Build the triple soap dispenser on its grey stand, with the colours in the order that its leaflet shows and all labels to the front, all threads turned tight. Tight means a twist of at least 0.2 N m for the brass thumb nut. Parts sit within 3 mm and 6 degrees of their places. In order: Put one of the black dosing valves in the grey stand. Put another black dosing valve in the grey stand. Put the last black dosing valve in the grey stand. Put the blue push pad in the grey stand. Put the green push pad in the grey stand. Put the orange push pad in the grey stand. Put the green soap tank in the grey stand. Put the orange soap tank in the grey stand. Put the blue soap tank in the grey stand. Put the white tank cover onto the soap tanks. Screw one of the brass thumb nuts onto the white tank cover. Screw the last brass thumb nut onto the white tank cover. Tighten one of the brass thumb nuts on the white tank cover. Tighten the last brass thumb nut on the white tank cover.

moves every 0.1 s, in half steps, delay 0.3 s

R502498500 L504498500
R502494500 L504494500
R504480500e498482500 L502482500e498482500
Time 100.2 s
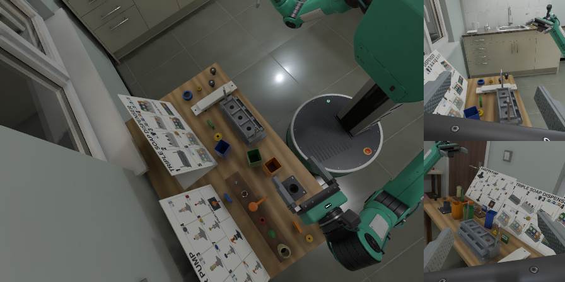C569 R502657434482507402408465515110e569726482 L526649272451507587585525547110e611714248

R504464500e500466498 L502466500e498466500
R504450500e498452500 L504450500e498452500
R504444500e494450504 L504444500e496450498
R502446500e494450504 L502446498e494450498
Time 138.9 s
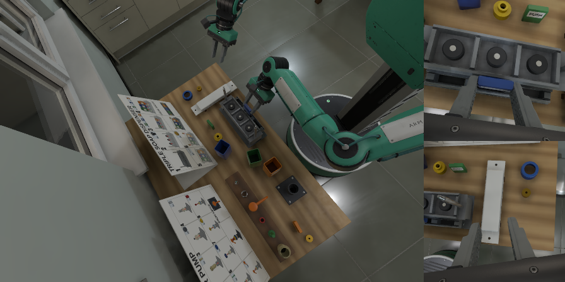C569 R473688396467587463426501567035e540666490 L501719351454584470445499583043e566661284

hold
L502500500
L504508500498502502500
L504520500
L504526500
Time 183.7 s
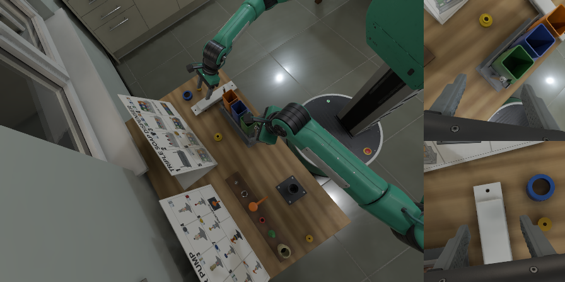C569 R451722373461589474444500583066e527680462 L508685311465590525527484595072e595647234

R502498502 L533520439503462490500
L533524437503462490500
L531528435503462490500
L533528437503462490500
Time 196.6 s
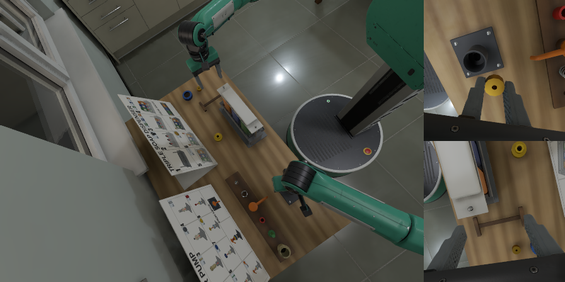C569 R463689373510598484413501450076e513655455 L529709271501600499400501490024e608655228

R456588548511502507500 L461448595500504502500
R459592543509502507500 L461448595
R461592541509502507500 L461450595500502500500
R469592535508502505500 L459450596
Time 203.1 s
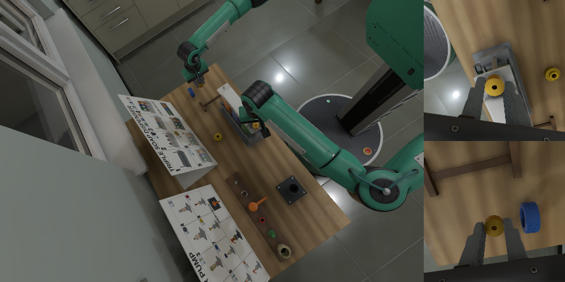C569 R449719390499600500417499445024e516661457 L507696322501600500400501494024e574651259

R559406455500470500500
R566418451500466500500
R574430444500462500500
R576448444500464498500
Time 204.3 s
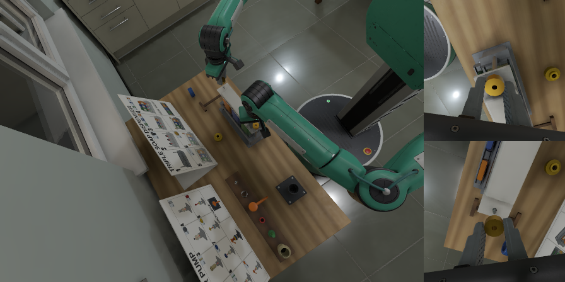C569 R478686369500600500456499410024e512649454 L507696322501600500400501494024e574651259

R502516498
R502532498
R502536498502500498500
R502526500
R504520500500500500500
R502516500
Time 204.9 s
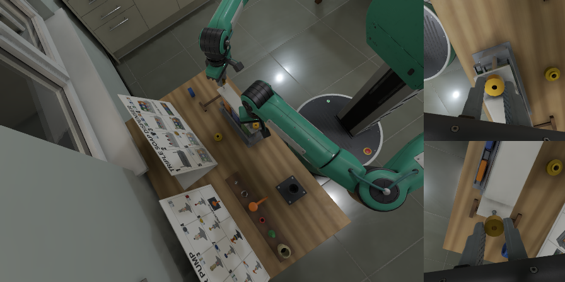C569 R478689368500600500456500410024e512650454 L507696322501600500400501494024e574651259

R502514500
R502512500
hold
hold
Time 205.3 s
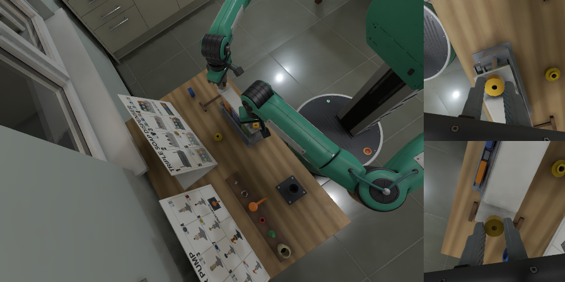C569 R478695368500600500456500410024e513653454 L507696322501600500400501494024e574651259

R502500500500540500500 L502500500500544500500
R502500500500580500500 L502500500500588500500
R502500498500600500500 L502500500500608500500
R502500498500600500500 L502500500500608500500
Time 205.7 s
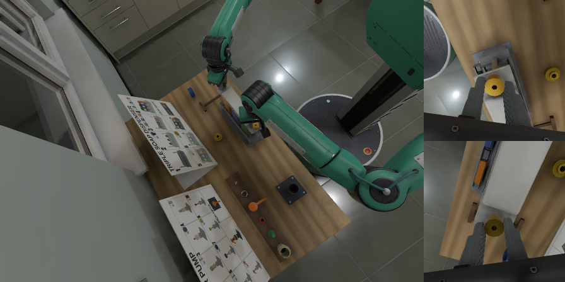C569 R478696368500600500454500411024e513653454 L507696322501600500400501497024e574651259

R502500498500600500500 L502500500500608500500
R502500498500600500500 L502500500500608500500
R502500498500602500500 L502500500500610500500
R502500498500602500500 L502500500500610500500
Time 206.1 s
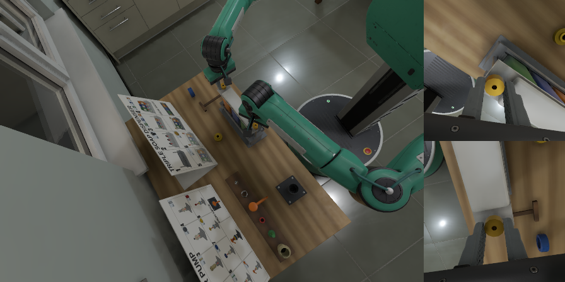C569 R478696369500600500407500462024e513656454 L507696322501600500426501568024e574647258

R502500498500602500500 L502500500500610500500
R502500498500600500500 L502500500500608500500
R502500498500600500500e499506492 L502500500500608498500
R500500498500600500500e498496496 L502500500500608498500
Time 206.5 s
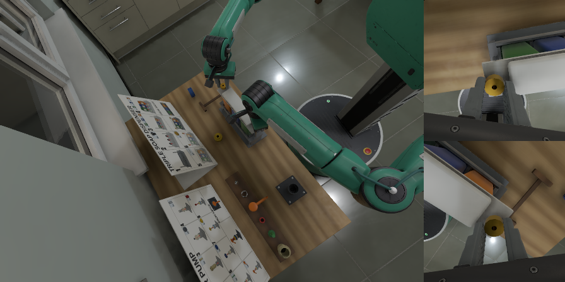C569 R478696369500600500406500534024e514658453 L507696322500600500497500600024e574644258

R500500498500602500500 L502500500500610500500
R500500498500602500500 L502500500502610500500
R500500498500602500500e502508494 L502500500502610498500
R500500498500602500500e498494498 L502500500500610498500
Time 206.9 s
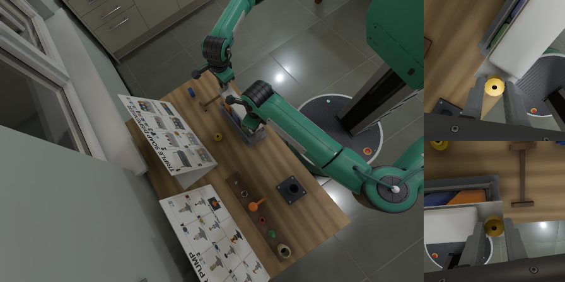C569 R478696368500600500452500588024e514659453 L507696322500600499569500573024e574642257

R500500498500600500500 L502500502500608498500
R500500500500602500500 L502500500500610498500
R500500500500602500500 L502500500502610498500
R500500500500600500500e496492498 L504500500502608498500
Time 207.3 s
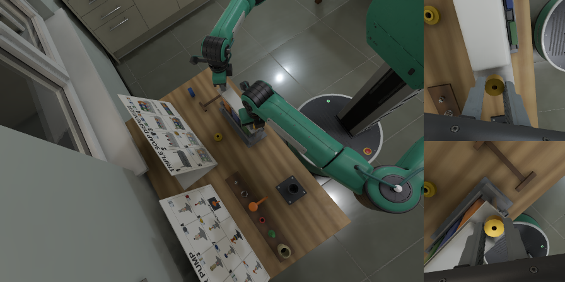C569 R478696368501600500522500598024e514659452 L507696322500600499600500502024e573640257

R500500500500602500500 L504500500500610500500
R502500500502602500500e498496496 L504500500500608500500
R502500500502602500500 L504502500500610498500
R502502500500596500500 L504502500500604498500
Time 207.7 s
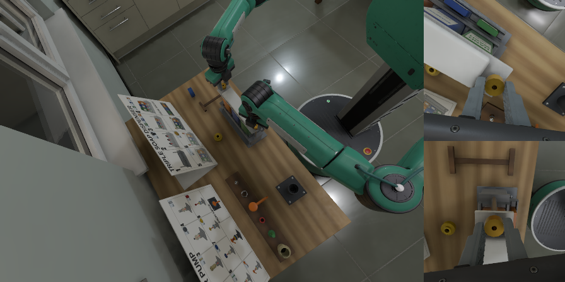C569 R478696368501600500581500558024e514659453 L507696322500600500571500430024e573638257

R502500500500560500500 L504502500500566498500
hold
R502500500500504500500
L504500498500500500500
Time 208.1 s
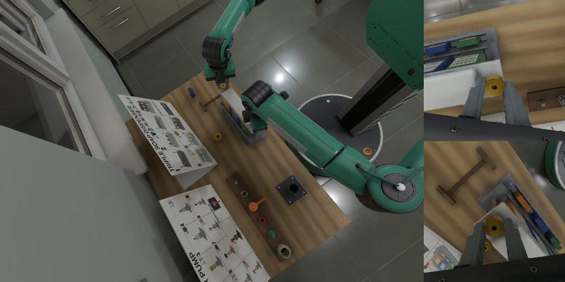C569 R478696368500600499600500493024e514661452 L507696322500600500505500400024e573637257

hold
R502502500502500500510 L504502500500498500510
R502502500502500500507 L504502500500498500507
hold
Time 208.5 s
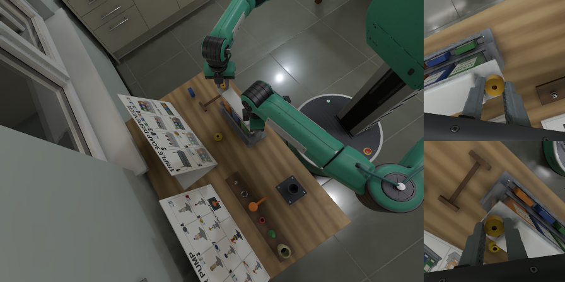C569 R478696368500600499599500489024e515661452 L507696322500600500500500400024e573637257

hold
R504496500500492500500 L502496498500492500500
R504496500500454500500 L502496498500458500500
R502496500500412502500 L504498498500422500500
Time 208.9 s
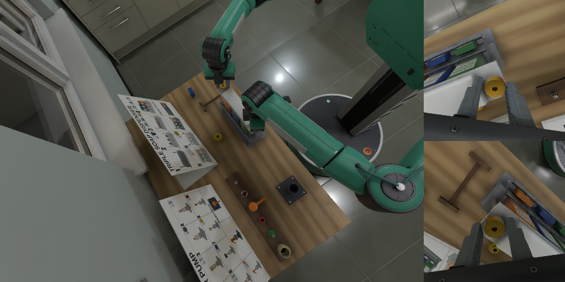C569 R478697368501600500599500489031e514661452 L507697322500600500500500400031e573637257

R502498500498390502500 L504498500500402500500
R504498498498388500500 L504498500500398500500
R504498500500386500500 L502498500500396500500
R502496500500388500500 L502498500498398500500
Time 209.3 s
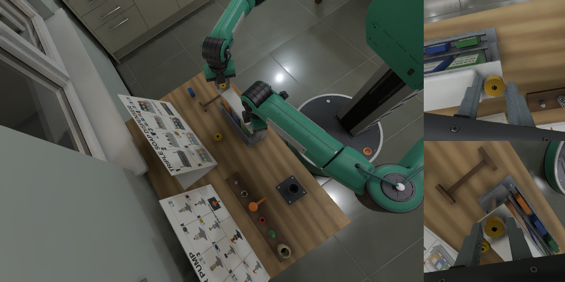C569 R478697368500600500595500531031e514659453 L507697322501600500538500407031e573638257

R502496500500386500500 L502498500498396502500
R502496500500388500500 L502498500500398502500
R504498500500386502500 L504498498500398502500
R504498498500386502500 L504498498500396500500
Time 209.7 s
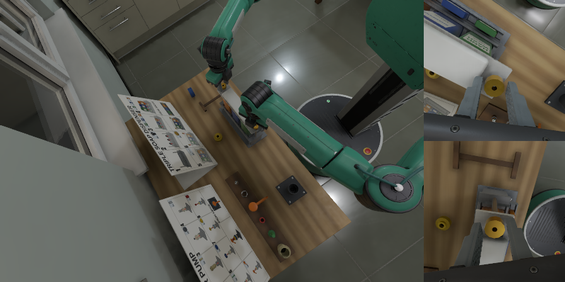C569 R478697368501600500542500591031e513656454 L507697322501600499591499458031e573639257

R504498498500386500500 L504498500500396500500
R502496498500388500500 L502498500500398500500
R502498500500388500500 L502498500500398502500
R502498500500388500500 L502498498500398502500
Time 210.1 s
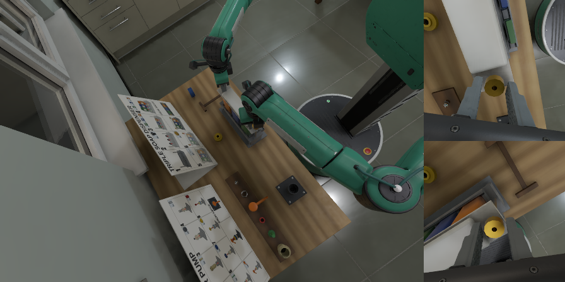C569 R478697368500600500462500593031e513653454 L507697322501600500595499531031e574641257

R504496498500388500500 L504498498500398500500
R504496498500386500500 L502498498500396500500
R504498500500386500500 L502498500498398500500e500520506
R502498500500386500500 L502498500498398500500
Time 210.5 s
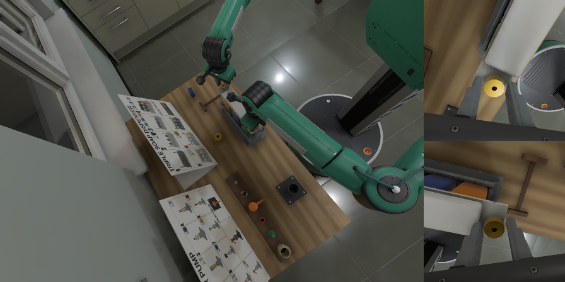C569 R478696368500600500407500535031e512650455 L507697322501600500549500587031e574642257

R502496500500386500500 L504498500500396500500
R502496500500388500500 L504496500500396502500
R504498500500388500500 L504498500500398500500
R504498500500388500500 L502498500500398500500
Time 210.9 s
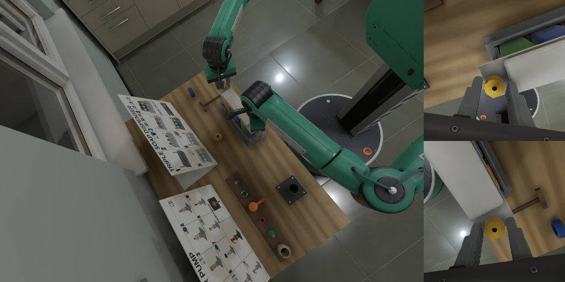C569 R478696368500600500411500455031e512648455 L507696322501600500476501597031e574646258

R502496498500388500500 L502498498498398500500
R502496498500386500500 L502498498498396500500
R504498498500386500500 L502498500500398500500
R504498500500386500500 L504498500500398502500
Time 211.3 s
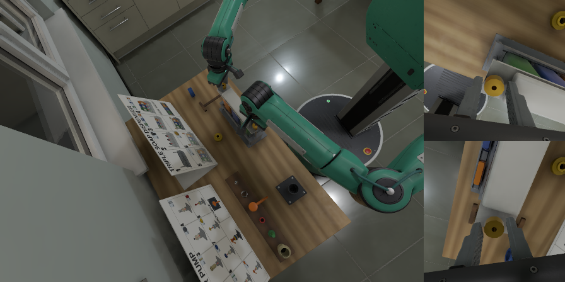C569 R478696368500600500472500404031e512646455 L507696322501600500417501555031e574648258

R502498500500386500500 L504498500500396502500
R502496500500396500500 L504498498500404500500
R502496498500432500500 L502498498500438500500
hold
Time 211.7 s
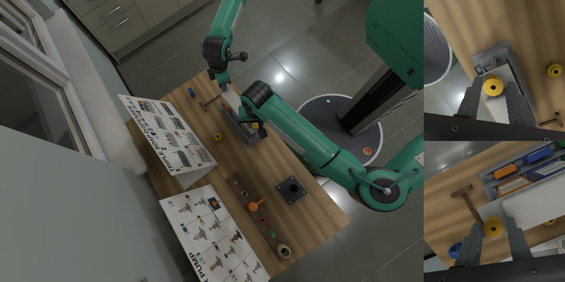C569 R478696368500600500551500414031e511645456 L507696322500600500401500484031e575651259

R504498500
R504498500
hold
hold
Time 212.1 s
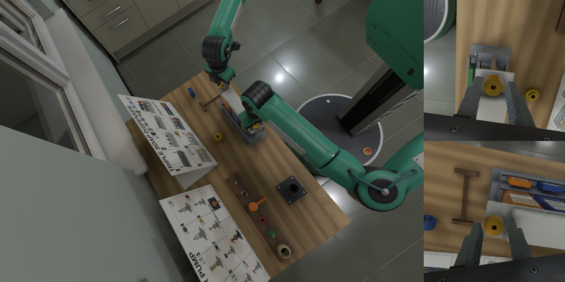C569 R478696368501600500581499441031e511644456 L507696322501600500414500449031e575652259

hold
R504500498
hold
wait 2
R502496500500500502469 L504498500500500500469
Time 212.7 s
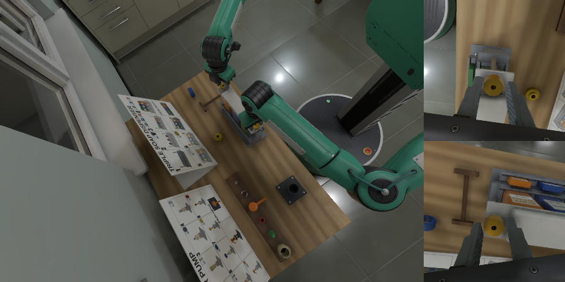C569 R478696368501600500581499441031e511644456 L507696322501600500414500450031e575652259

hold
hold
hold
R504496498500524500500 L502498498500522500500
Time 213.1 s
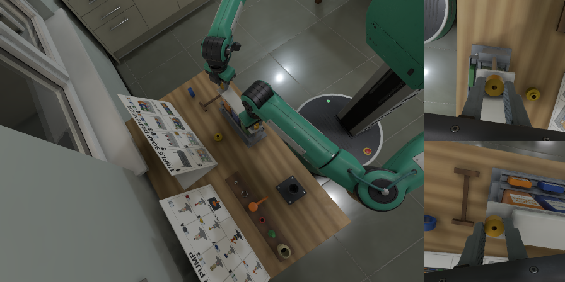C569 R478697368500600500581500441024e511644456 L507696322501600500414501450024e575652259

R504496498500566500500 L502498498500562500500
R504498498500598500500 L502498498500590500500
R506498498500612500500 L502500498500602500500
R506498498500612500500 L502500498500602500500
R506498498500614498500e500504496 L502500498500604500500
